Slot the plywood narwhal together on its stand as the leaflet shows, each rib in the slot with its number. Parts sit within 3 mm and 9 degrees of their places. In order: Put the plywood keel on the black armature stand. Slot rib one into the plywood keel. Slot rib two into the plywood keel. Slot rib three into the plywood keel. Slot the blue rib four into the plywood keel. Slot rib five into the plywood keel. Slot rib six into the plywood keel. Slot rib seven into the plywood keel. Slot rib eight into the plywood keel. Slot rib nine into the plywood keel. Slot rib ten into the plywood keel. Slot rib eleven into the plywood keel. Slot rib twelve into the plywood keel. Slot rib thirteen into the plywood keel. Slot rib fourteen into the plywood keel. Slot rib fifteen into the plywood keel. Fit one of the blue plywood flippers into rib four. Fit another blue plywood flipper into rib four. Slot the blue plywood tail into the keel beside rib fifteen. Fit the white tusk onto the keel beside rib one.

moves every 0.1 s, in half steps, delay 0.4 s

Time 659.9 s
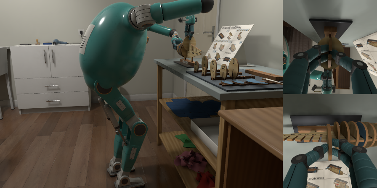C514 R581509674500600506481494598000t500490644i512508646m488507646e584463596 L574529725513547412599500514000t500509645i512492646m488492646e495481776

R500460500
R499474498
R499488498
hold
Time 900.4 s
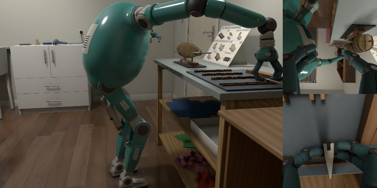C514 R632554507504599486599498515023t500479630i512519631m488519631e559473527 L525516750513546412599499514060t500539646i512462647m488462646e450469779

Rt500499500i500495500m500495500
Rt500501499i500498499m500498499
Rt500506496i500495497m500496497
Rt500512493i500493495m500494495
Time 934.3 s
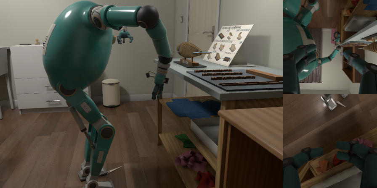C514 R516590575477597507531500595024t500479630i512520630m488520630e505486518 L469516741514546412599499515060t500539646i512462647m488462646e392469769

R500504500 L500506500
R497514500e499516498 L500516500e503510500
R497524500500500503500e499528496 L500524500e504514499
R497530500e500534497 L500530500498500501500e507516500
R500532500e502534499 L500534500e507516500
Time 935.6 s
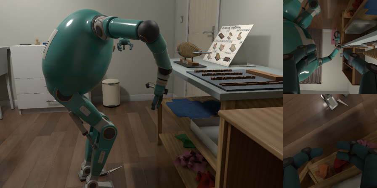C514 R515606575476597507531500595024t500479630i512520630m488520630e506503518 L469532741513546412599500515060t500539646i512462647m488462646e396478769

R500528500e502528499 L500528500e510516497
R500534500e503534500 L500534500e512518496
R500542500e503540500 L500542500e513524498
R502542499e503540500 L500542500e513524498
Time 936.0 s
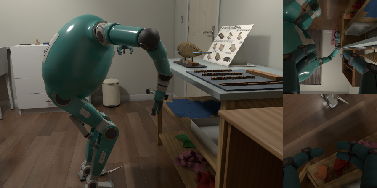C514 R515613575476597507531500595024t500479630i512520630m488520630e506509518 L469539741514546412599499515060t500539646i512462647m488462646e398480769

R500540500e503536500 L500538500e513522498
R501538502e504536502 L500538500500502500500e512524499
R501534502e503532500 L500534500e512522499
R500534500e503532500 L500536500e510522497
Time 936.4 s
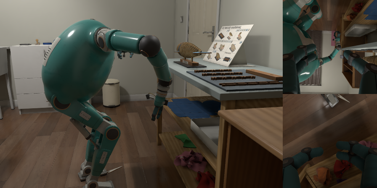C514 R515621575476597507531500595024t500479630i512520630m488520630e507516518 L469547741514546412599499515060t500539646i512462647m488462646e400484768

R499536498e504534499 L502538499e510524497
R500542500e506540501 L502542499e513528498
R501546502e507542502 L500544500e513528498
R501542502e507538502 L500540500e512526496
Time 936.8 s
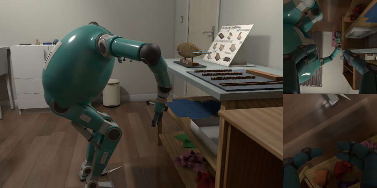C514 R515630575476597507531500595024t500479630i512520630m488520630e508526518 L469556741513546412599499515060t500539646i512462647m488462646e403491768

R502540499e506536501 L500540500e514526495
R502544499e507538502 L500544500e515528497
R500544500e507540502 L500544500e513530498
R501540502e508536501 L500540500e513528498
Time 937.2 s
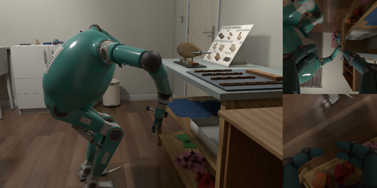C514 R515638575476597507531500595024t500479630i512520630m488520630e509532518 L469564741513546412599500515060t500539646i512462647m488462646e405495767

R500538500e510532503 L500538500e515528497
R500538500e510532503 L500538500e514528495
R500544500e510536503 L500544500e514532495
R500544500e511536505 L500544500e514532495
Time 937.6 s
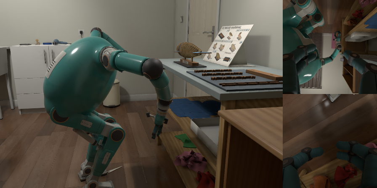C514 R516649575476597507531500595024t500479630i512520630m488520630e511543519 L469574741514546412599499515060t500539646i512462647m488462646e409503766

R501540502e511532505 L500540500e512530496
R500536500e511528505 L500534500e509528496
R500530500e512518506 L499528498e509524491
R500520500500500497500e510510507 L499520498e506520491
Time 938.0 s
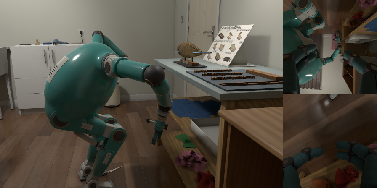C514 R516658575476597507531500595024t500479630i512520630m488520630e513550520 L469583741514546412599499515060t500539646i512462647m488462646e411509765

R501510502e505504504 L500512500e501514494
L500504500e497506500
hold
L500502500
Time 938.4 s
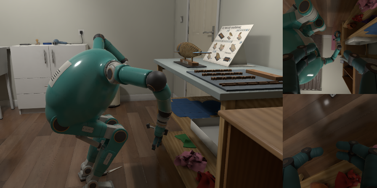C514 R516665575476597507531500595024t500479630i512520630m488520630e515554521 L469590741514546412599499515060t500539646i512462647m488462646e413514764

hold
hold
R495512514500492500500
R491526531498484501500
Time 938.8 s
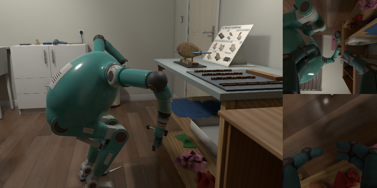C514 R516665575477597508531500595024t500479630i512520630m488520630e515554521 L469591741514546412599499515060t500539646i512462647m488462646e413515763

R484540553500476503500
R480550567500468503500
R477554574500462500500
R475556575500462500500
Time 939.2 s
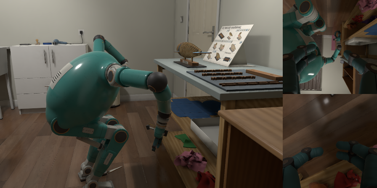C514 R515666576477597507528500596024t500479630i512520630m488520630e515557521 L469591741514546412599499515060t500539646i512462647m488462646e413515763

R475556575498464501500
R477556576498464501500e513596575
R477556576500462500500e513584579
R477556574500462500500
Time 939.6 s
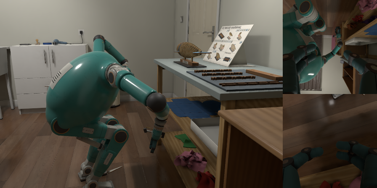C514 R511676589475597501506500600024t500479630i512520630m488520630e515583524 L469591741514546412599499515060t500539646i512462647m488462646e413515763

R474556573498464501500
R474554573498464501500
R471552568501464502500
R466550565501464502500
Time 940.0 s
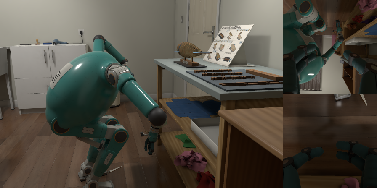C514 R506690608475596493474501597024t500479630i512520630m488520630e518609544 L469591741514546412599499515060t500539646i512462647m488462646e413515764

R456550559500468500500
R444548553500476500500
R431548545500486500500
R418548540
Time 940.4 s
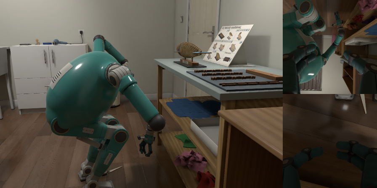C514 R501700621476596486452500588024t500479630i512520630m488520630e518619559 L469591741514546412599499515060t500539646i512462647m488462646e413515763

R408546530
R405542522
R410538519
R420532516
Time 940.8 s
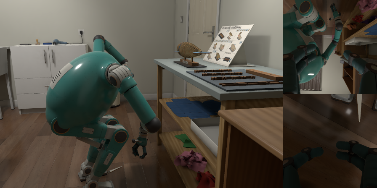C514 R489711633479596482436500577024t500479630i512520630m488520630e512628575 L469591741514546412599499515060t500539646i512462647m488462646e413515763

R442524512
R466514508
R485506503
R494502502
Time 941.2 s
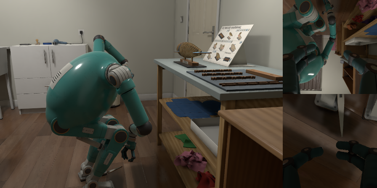C514 R467721639479596482436501577024t500479630i512520630m488520630e497636584 L469591741514546412599499515060t500539646i512462647m488462646e413515764

hold
hold
R499500496498506507500t500506500i500496500m500496500
R497498492494512512500t500507500i500495500m500495500
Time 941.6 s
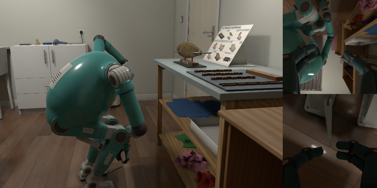C514 R461724641479596482436501577024t500479630i512520630m488520630e494638586 L469591741514546412599499515060t500539646i512462647m488462646e413515764

R496498491493518518500
R493498490491520521500t500504500i500495500m500495500
R495498489489522523500i500495500m500495500
R493498488488522521500t500502500i500495500m500495500
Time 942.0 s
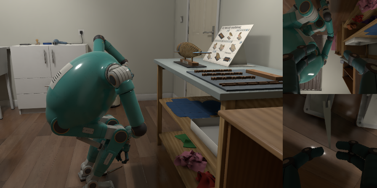C514 R460723640474595481440499580018t500483630i512517630m488517631e494637585 L469591741514546412599499515060t500539646i512462647m488462646e413515764

R492500486490522520500t500503500i500495500m500495500
R493500488491522521500t500504500i500495500m500495500
R493500488489522523500t500504500i500495500m500495500
R493500488489522523500t500504499i500495500m500495500
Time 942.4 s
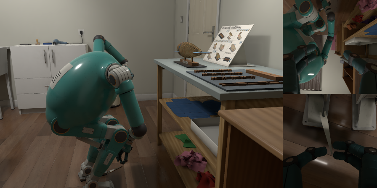C514 R458723638456588480453497588008t500486630i512512631m488512631e494638583 L469591741514546412599499515060t500539646i512462647m488462646e413515764

R492500489491522521500t500504499
R489504488491520519500t500500499i500499500m500499500
R477510485494512512500t500502499i500498499m500498499
R465516483t500504498i500497498m500497498
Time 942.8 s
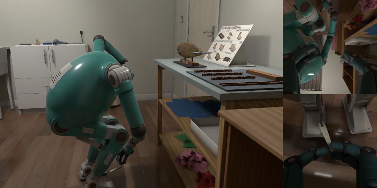C514 R456722635439577482469498595000t500491630i512506631m488506631e492638582 L469591741514546412599499515060t500539646i512462647m488462646e413515764

R468518486t500505498i500496498m500496498
R477514489t500504498
R486506495t500500501i500499500m500499500
Rt500500501
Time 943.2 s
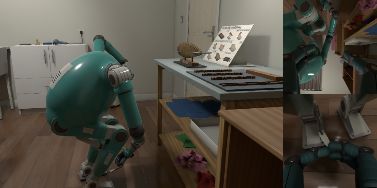C514 R452724632431570485479500598000t500492629i512505630m488504630e490638581 L469591741514546412599499515060t500539646i512462647m488462646e413515764

Rt500501500
Rt500501499
hold
hold
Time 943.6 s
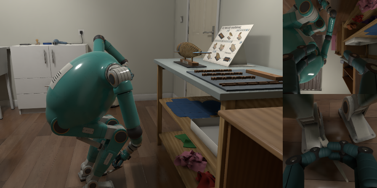C514 R448726631431571485479500598000t500494629i512503630m488503630e487639580 L469591741514546412599499515060t500539646i512462647m488462646e413515764

hold
Re518494504
Re538490512
Re548486515
R500500500e549486519
Re548484522
R501500502e546484526
R501500502e543482528
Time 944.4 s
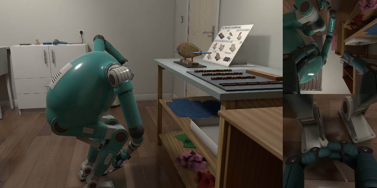C514 R448726631431571485478500598000t500494629i512503630m488503630e494637582 L469591741514546412599499515060t500539646i512462647m488462646e413515764

Re540482531
Re536480533
R498500501e533480535
Re528480539
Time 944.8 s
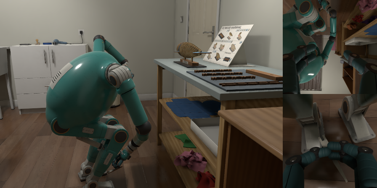C514 R448726631431571485478500598000t500494629i512503630m488503630e504634587 L469591741514546412599499515060t500539646i512462647m488462646e413515764

Re525480538
R501502502
R502506506e499498516
R499508506
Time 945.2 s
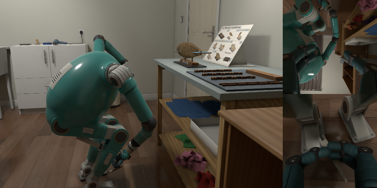C514 R448726631431571485478500598000t500494629i512503630m488503630e510630593 L469591741514546412599499515060t500539646i512462647m488462646e413515764

R502506503
R500504500
R500506500
hold
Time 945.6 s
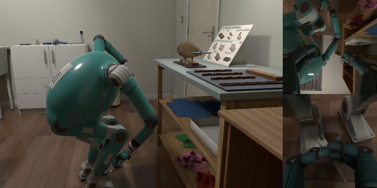C514 R448727631431571485479500598000t500494629i512503630m488503630e512628598 L469591741514546412599499515060t500539646i512462647m488462646e413515764

R500504500
R500504500
R500506500
hold
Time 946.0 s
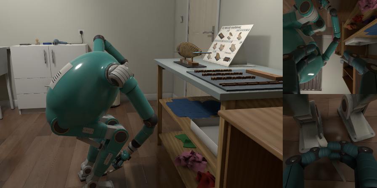C514 R448728632431571485479500598000t500494629i512503630m488503630e511629599 L469591741514546412599499515060t500539646i512462647m488462646e413515764

R500504500
R500504500e501498509
R500500500e500500500
hold
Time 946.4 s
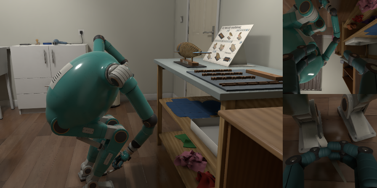C514 R448729631431571485479500598000t500494629i512503630m488503630e510629599 L469591741514546412599499515060t500539646i512462647m488462646e413515764

hold
hold
hold
hold
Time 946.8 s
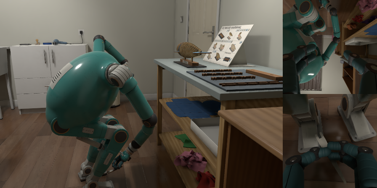C514 R448729632431571485479500598000t500494629i512503630m488503630e510629599 L469591741514546412599499515060t500539646i512462647m488462646e413515764

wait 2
R500502500
R504502502
R509502506
R513502511
R515502514
R518502514
R517502513
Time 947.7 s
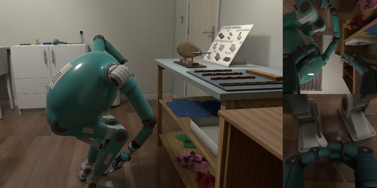C514 R448729632431571485478500598000t500494629i512503630m488503630e510629599 L469591741514546412599499515060t500539646i512462647m488462646e413515764

R517502513
R514502512
hold
hold
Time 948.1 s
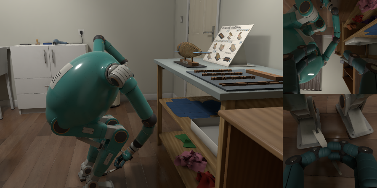C514 R452729635431571485478500598000t500494629i512503630m488503629e510629601 L469591741514546412599499515060t500539646i512462647m488462646e413515764

hold
hold
hold
hold
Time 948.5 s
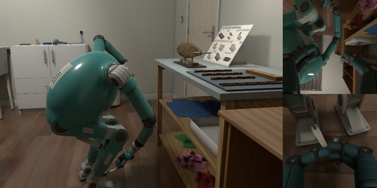C514 R454729636431571485478500598000t500494629i512503630m488503629e509629602 L469591741514546412599499515060t500539646i512462647m488462646e413515764

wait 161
R507488502
R514474509502498496500
R531468519505490486500
R548466525506484478500e551456529
R556466529507482475500e552450537
R552468527507484475500e544454533
R540476521506488481500e530464525
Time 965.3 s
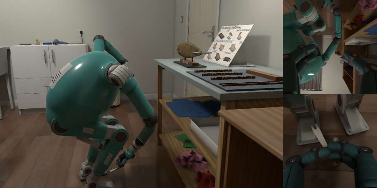C514 R455727637432572485478500598000t500494629i512503630m488503630e512627602 L469591741514546412599499515060t500539646i512462647m488462646e413515764

R528484514503492488500
R512492506501496494500
R504498502502498499500
hold
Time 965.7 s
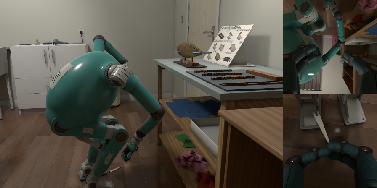C514 R468719643450584482465500594000t500494629i512503630m488503630e524616610 L469591741514546412599499515060t500539646i512462647m488462646e413515764

hold
Rt500501500
Rt500495504i500506506m500507506
Rt500475517i500529518m500529518
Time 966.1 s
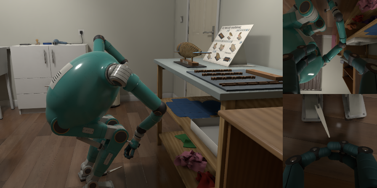C514 R471718645453587481462500593000t500494629i512503630m488503630e525614610 L469591741514546412599499515060t500539646i512462647m488462646e413515764

Rt500453520i500544520m500550520
Rt500439512i500558511m500556513
Rt500456503i500547501m500543502
Rt500475497i500530496m500524496
Rt500489497i500514497m500514496
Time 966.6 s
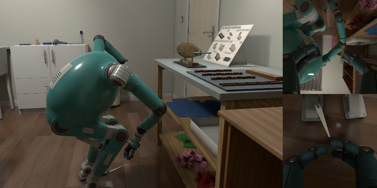C514 R471718645453586481462500593035t500473644i512526646m488526646e525614610 L469591741514546412599499515060t500539646i512462647m488462646e413515764

Rt500494498i500506498
Rt500495498
Rt500503499i500497499m500497499
Rt500512500i500488500m500489500
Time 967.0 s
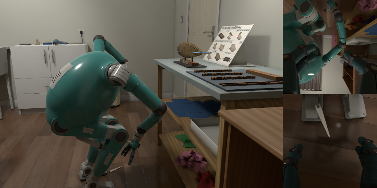C514 R470718645453586481462500593125t500428647i512572648m488569648e525614610 L469591741514546412599499515060t500539646i512462647m488462646e413515764

Rm500489500
Rt500511500i500489500m500489500
Rt500507499i500489499m500490499
Rt500506500i500489500m500490500
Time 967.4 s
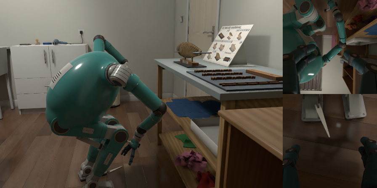C514 R470718645453586481462500593126t500427646i512572647m488571647e525614610 L469591741514546412599499515060t500539646i512462647m488462646e413515764

Rt500505500i500489500m500489500
Rt500506500i500488500m500488500
Rt500507500i500489500m500489500
Rt500508500i500489500m500489500
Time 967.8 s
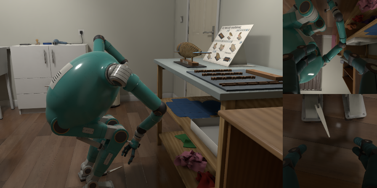C514 R470718645453586481462500593096t500442646i512555647m488555647e525614610 L469591741514546412599499515060t500539646i512462647m488462646e413515764

Rt500509500i500488500m500488500
Rt500509500i500488500m500488500
Rt500509500i500488500m500488500
Rt500509500i500488500m500488500
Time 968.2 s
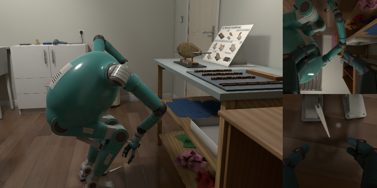C514 R470718645453586481462500593079t500448646i512544647m488544647e525614610 L469591741514546412599499515060t500539646i512462647m488462646e413515764

Rt500511500i500488500m500487500
Rt500512500i500487500m500487500
Rt500512500i500494500m500494500
Rt500513500i500494500m500494500
